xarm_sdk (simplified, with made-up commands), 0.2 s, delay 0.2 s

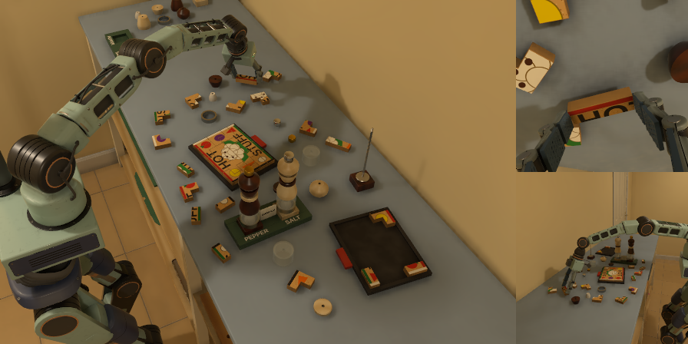R 726 427 50, 31 34 -89, -75 66 -1, 77. Base. Camera 93 -962 1135, 31 63 -72, 90 -44 0
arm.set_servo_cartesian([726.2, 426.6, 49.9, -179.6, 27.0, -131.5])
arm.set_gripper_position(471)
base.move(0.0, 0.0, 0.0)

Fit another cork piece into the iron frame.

arm.set_servo_cartesian([725.7, 426.0, 90.5, -179.6, 27.0, -131.5])
arm.set_gripper_position(442)
base.move(0.0, -0.1, 0.0)
